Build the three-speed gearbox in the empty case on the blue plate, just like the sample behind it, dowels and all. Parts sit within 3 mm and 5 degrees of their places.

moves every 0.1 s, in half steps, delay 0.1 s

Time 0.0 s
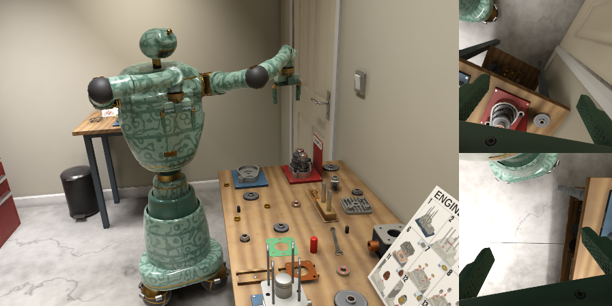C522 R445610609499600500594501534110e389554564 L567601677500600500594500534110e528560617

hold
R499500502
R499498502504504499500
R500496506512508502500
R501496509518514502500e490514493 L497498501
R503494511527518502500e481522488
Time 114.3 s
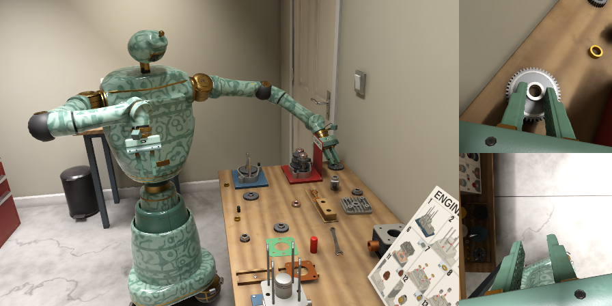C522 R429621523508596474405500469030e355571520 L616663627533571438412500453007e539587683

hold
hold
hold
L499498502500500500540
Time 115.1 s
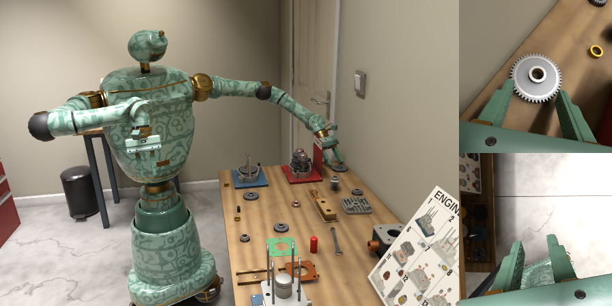C522 R429621523508596474405500469030e355571520 L616663626533571438412500453068e539588683

hold
L498484499
L498456499
L499430502
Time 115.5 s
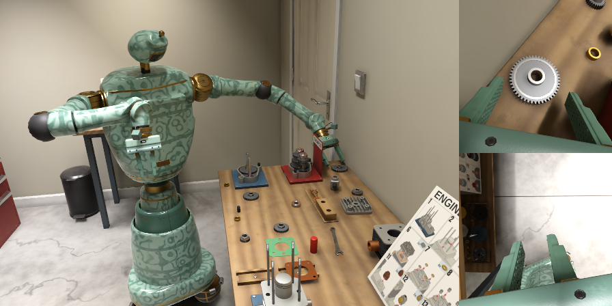C522 R430621523508596474405500469030e355571520 L616661626533571438412500453079e539587683

L499414502
L500410500
L500408500
L500410500501502498500
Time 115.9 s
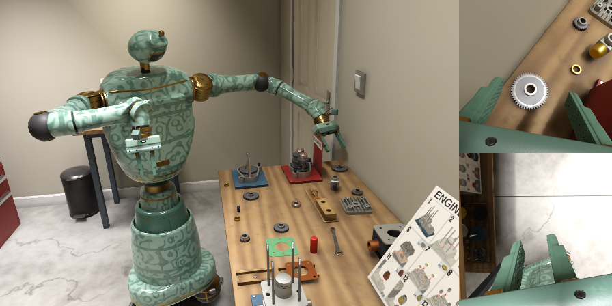C522 R429621523508596474405500469030e355571520 L616643626533571438412500453079e537579690

L497416501
L493434510
L483460526
L478494537
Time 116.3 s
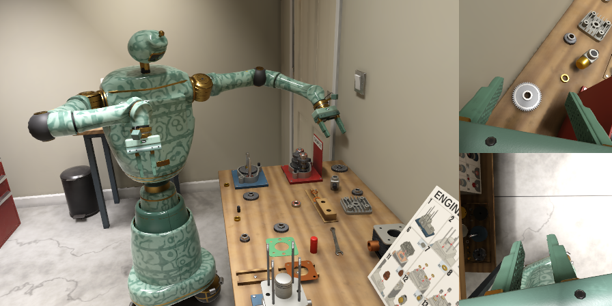C522 R429621523508596474405500469030e355571520 L615627628534571438412501453079e535573695

L477528539
L485560529499498502500
L491590516
L496596507
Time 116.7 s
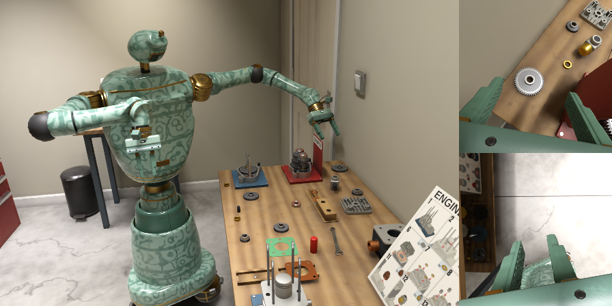C522 R429621523508596474405500469030e355571520 L611636635533571438412500452079e532570699

L499582504
L499552502
L499520502
L499504502
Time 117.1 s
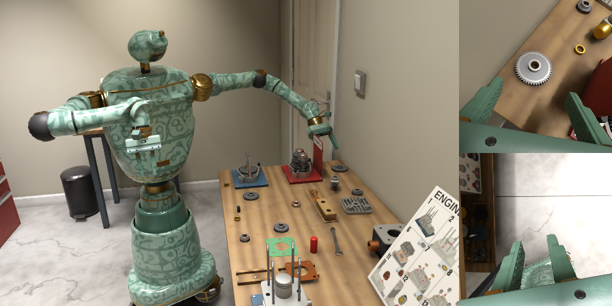C522 R430621523508596474405500469030e355571520 L611650635533571438412500453079e535576695

hold
hold
hold
L498470499
L498438499
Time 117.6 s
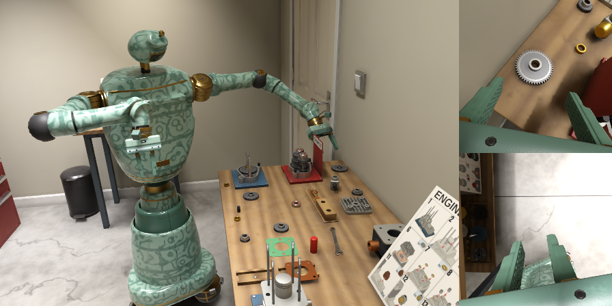C522 R430621523508596474405500469030e355571520 L611650635533571438412500453079e535576695

L496408499e482474532
L494396498
L492390493
L483394486
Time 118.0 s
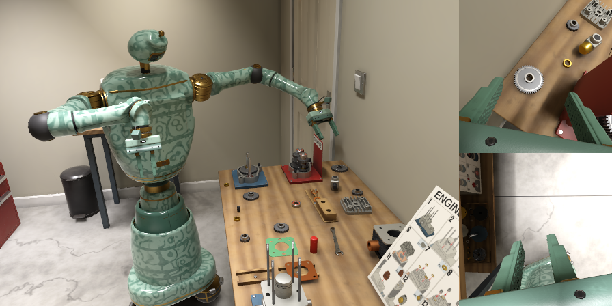C522 R429621523508596474405500469030e355571520 L610631635534571438412500452079e531570701

L470398476
L454408465
L442424452
L431436445
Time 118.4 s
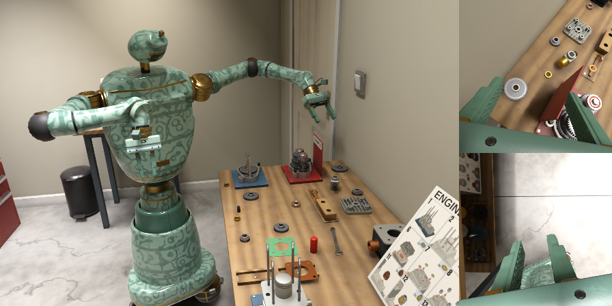C522 R429621523508596474405499469030e355571520 L603610629534571438412500452079e527563705

L425450439e489478507
L420460435e492482504
L418468434500502500500e499486496
L416472434e505492491
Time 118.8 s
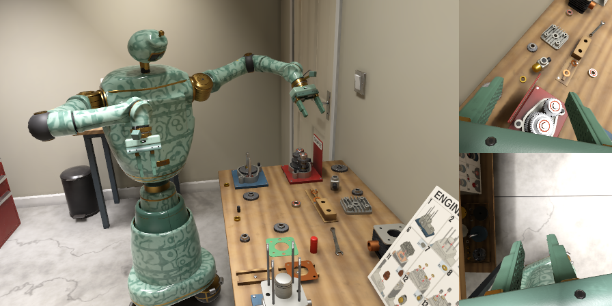C522 R429621523508596474405499469030e355571520 L587600615534571438412500452079e525557707

L416476432
L415480431
L416484434
L420484435
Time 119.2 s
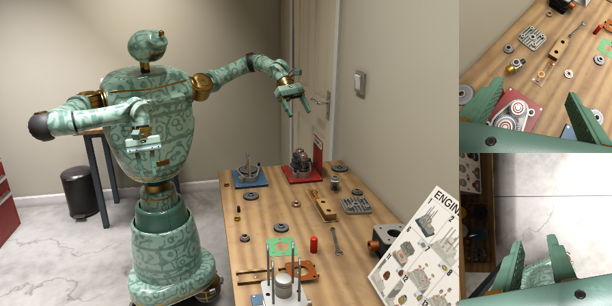C522 R429621523508596474405499469030e355571520 L569595600534571438412501452079e527557703

L431486445
L448490459
L473494479
L492498493500500500500
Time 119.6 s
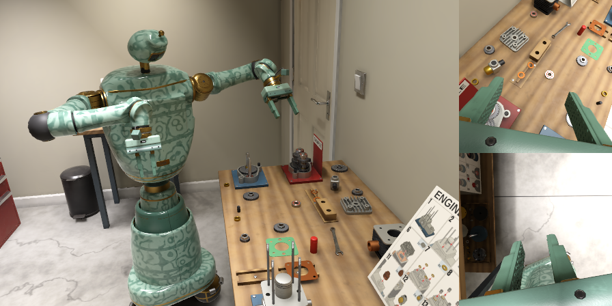C522 R429621523508596474405499469030e355571520 L556593589533571438412500452079e534565695

L498498499
hold
hold
hold
B500501503
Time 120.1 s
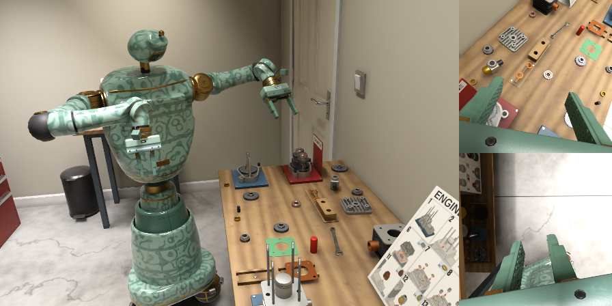C522 R429621523508596474405500469030e355571520 L556593589534571438412500452079e535567694

B500503508
B500505515
B500507522
B500508529
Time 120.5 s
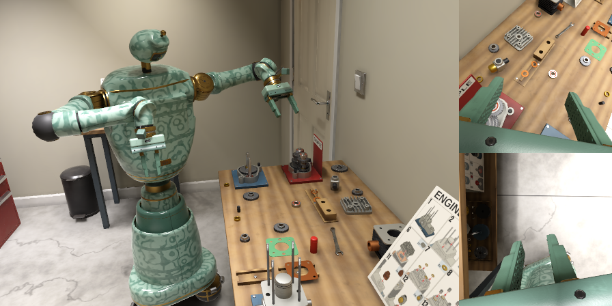C522 R434621524509596474406500466030e359571520 L559593594536571439414500450079e535567697

B500510534
B500512540
B500514546
B500515552
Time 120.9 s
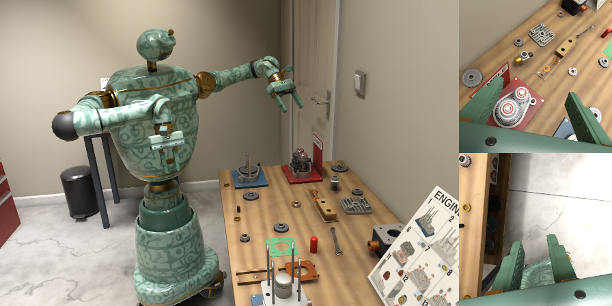C522 R451621530512596475410500456030e375571518 L567593613542571443419500441079e533566712

B499517557
B499518561
B499520566
B500521571
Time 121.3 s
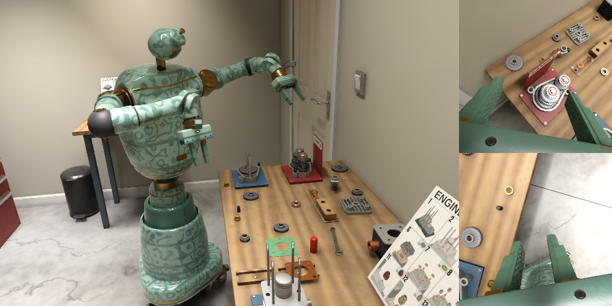C522 R476621544516596477419500441030e402571519 L576593646551571451431500428079e526566736

B499522574
B499523577
B499524580
B499524582
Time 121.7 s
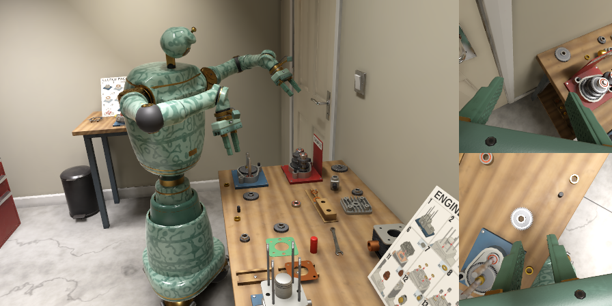C522 R505621568520596481434500425030e437571527 L580593689560571464449500414079e511566766

B499525585
B499525585
B498526586
B498526587
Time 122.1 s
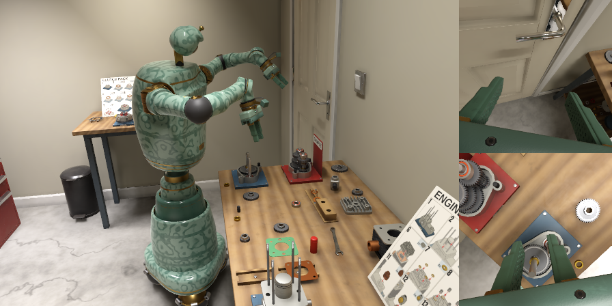C522 R529621602524596487455499411030e474571544 L572593738567571480472500404079e486566794

B499526588
B499525586
B499525586
B499525582
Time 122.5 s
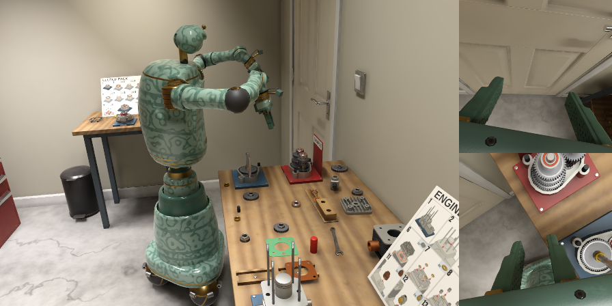C522 R545621642527596494479499402030e506571572 L551593784570571498497500400079e454566817

B499524581
B498523579
B499522576
B499522573
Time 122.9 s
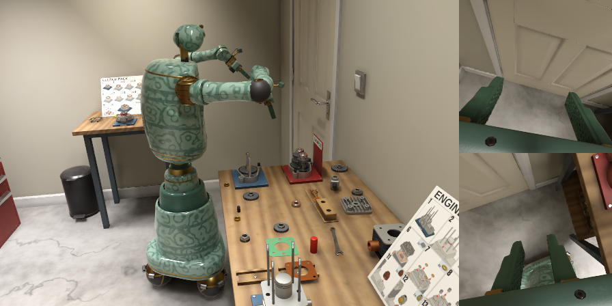C522 R550621681528596500503499400030e529571604 L522593821569571515521500402079e420566829

B499521569
B499520565
B500518560
B500516554
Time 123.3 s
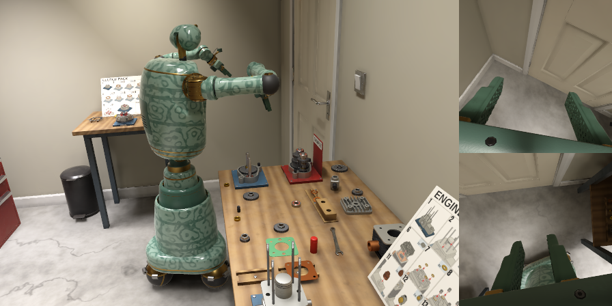C522 R547621715527596506523499403030e542571636 L491593846564571528540500408079e388566834

B500514549
B500513544
B500511538
B500510532
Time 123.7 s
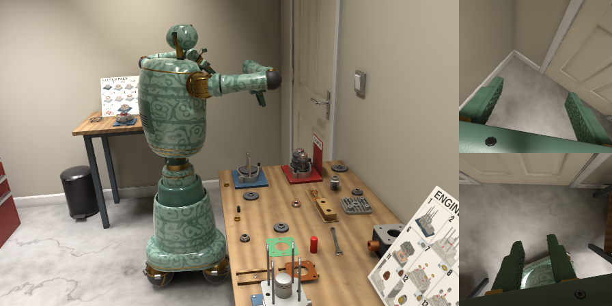C522 R541621737526596510537499407030e547571660 L467593859560571537553500415079e366566833

B500508526
B500506520
B500504513
B500502507
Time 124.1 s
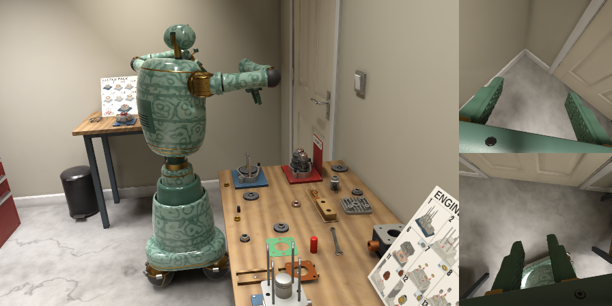C522 R536621748525596511543499410030e549571674 L454593865557571541559500419079e354566831

hold
hold
hold
hold
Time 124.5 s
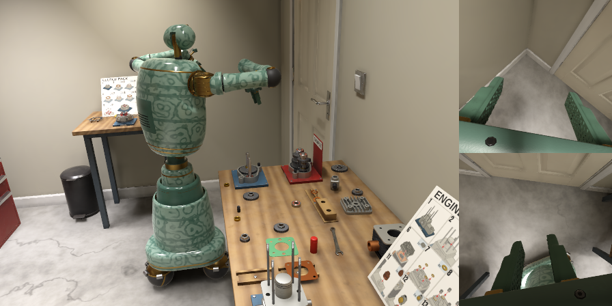C522 R536621749525596512544500410030e549571676 L453593865557571542559500420079e352566830

R501498496500502500532
R516496476501510496500
R533492449502518494500
R549490423504526493500
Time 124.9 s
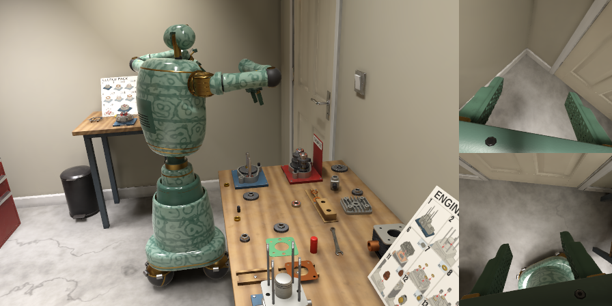C522 R538620746527596511539499408062e549571674 L453593866557571542559500419079e352566830

R560488408503532490500
R564488403502536488500
R565488401502536488500
R563488400502536488500
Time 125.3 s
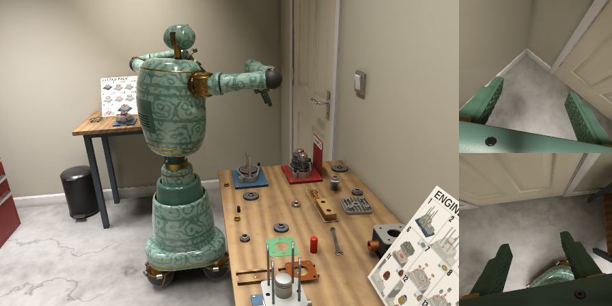C522 R551618727536593506517500401062e547569656 L453593865557571542559500419079e352566830

R563488400500536487500
R563488400499536489500
R563488400497538489500
R563488398497538489500
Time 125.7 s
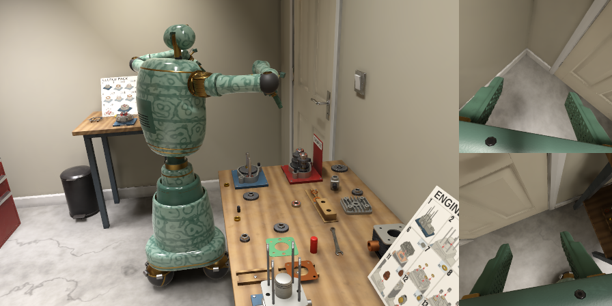C522 R564616706544590496490500400062e542570638 L453593865557571542559500419079e352566830

R563488400497536489500
R563488398495536488500
R564490396493536487500
R561492398493536487500
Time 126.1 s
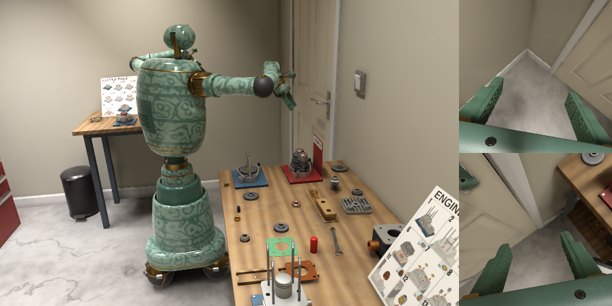C522 R578613685548586482464500407062e535572626 L453593865557571542559500419079e352566830

R561492398493536487500
R559494397493538489500
R559496399493536489500
R559500399492536491500
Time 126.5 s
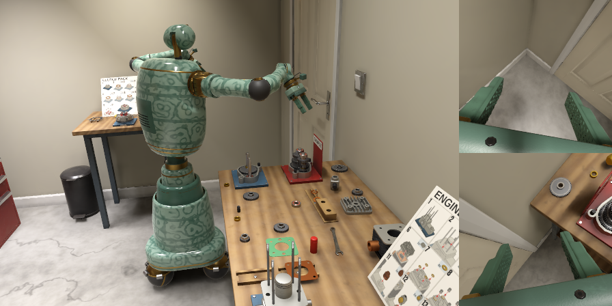C522 R591612663547581465441500420062e530573620 L453593865557571542559500419079e352566830

R559506399492536491500
R556516402490534491500
R554528408490534491500
R542550427492530493500
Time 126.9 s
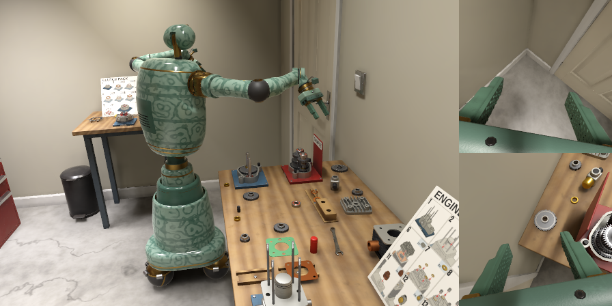C522 R603615642541576449422500438062e529574619 L453593865557571542559500419079e352566830

R528568452493524496500
R514572475495518496500e520506523
R505562491495512496500
R502536501497506497500
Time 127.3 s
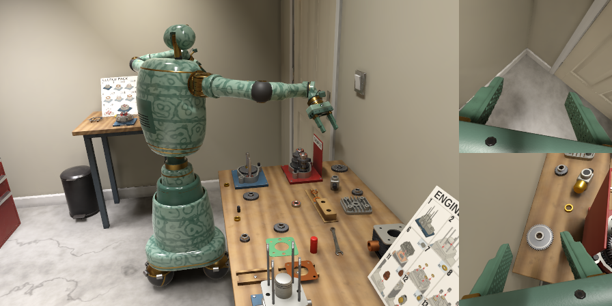C522 R609628632533572439412499452062e533576623 L453593865556571542559500420079e352567830

hold
hold
hold
R507518483
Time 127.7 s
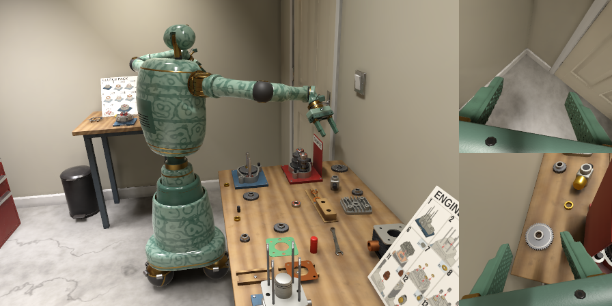C522 R609631632533571438411500454062e534577625 L453593865557571542559500420079e352567830

R515538467
R520552456
R523556455
R521560458
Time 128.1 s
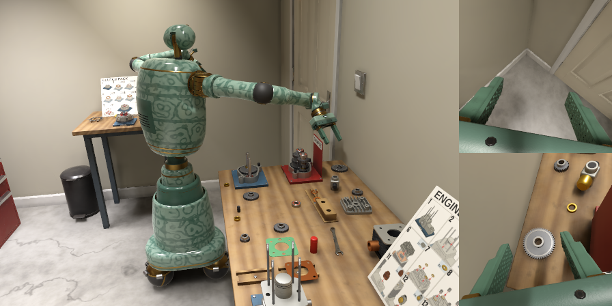C522 R612640625532571438411500454062e534578625 L453593865557571542559500419079e352567830

R520566464
R512570474
R506570487
R501558496
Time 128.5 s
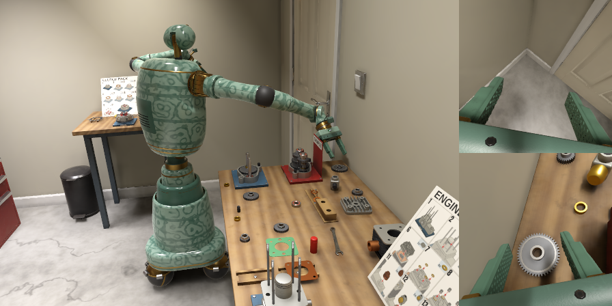C522 R616654618532571437411500454062e537583629 L453593865557571542559500419079e352567830

R500544500
R499532502
R500524500
R500514500
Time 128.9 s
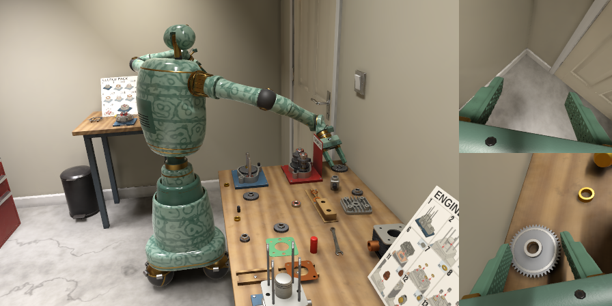C522 R616663618533571438412500453062e538587634 L453593865557571542559500420079e352567830

hold
hold
R498498499502500501460
R498498499502500501460
